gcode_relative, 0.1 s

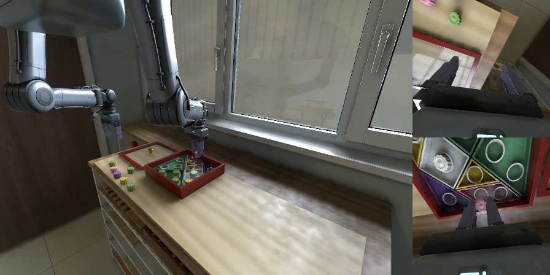R 424 -85 831, 0 0 -100, 17 99 0, 25. L 270 359 870, 0 0 -100, 0 100 0, 94. Base. Camera -236 -567 1206, 79 51 -35, 55 -84 1

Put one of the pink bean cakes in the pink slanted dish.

T1 G91 G1 X0.6 Y0.1 Z-4.5 A0.0 B0.0 C0.0 S23.0
